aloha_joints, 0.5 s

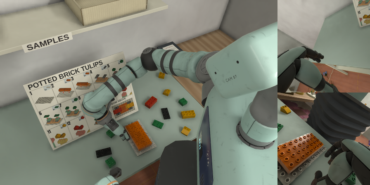R joints 50 49 -66 89 137 -110 -56, 337 -216 810, -18 -21 -96, -78 62 1, 24, tips 13 14 90, 13 65 91, 5 37 62. L joints 63 54 -62 140 82 -121 132, 386 123 986, 0 0 -100, -100 0 0, 81, tips 13 10 103, 18 -89 104, 3 -90 105. Torso joints 283. Base. Camera 226 253 1630, 7 -66 -75, -99 -16 4
[1.104, 0.948, -1.080, 2.435, 1.429, -2.118, 2.301, 1.00, 0.013, 0.010, 0.103, 0.018, -0.089, 0.104, 0.003, -0.090, 0.105, 0.876, 0.862, -1.160, 1.557, 2.387, -1.917, -0.984, 0.30, 0.013, 0.014, 0.090, 0.013, 0.065, 0.091, 0.005, 0.037, 0.062, 0.283, 0.000, 0.000, 0.000]

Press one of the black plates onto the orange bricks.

[1.103, 0.949, -1.080, 2.436, 1.429, -2.118, 2.301, 1.00, 0.013, 0.010, 0.103, 0.018, -0.089, 0.104, 0.003, -0.090, 0.105, 0.979, 0.651, -1.164, 1.200, 2.438, -1.844, -0.839, 0.30, 0.014, 0.014, 0.091, 0.014, 0.064, 0.092, 0.005, 0.037, 0.062, 0.283, 0.000, 0.000, 0.000]
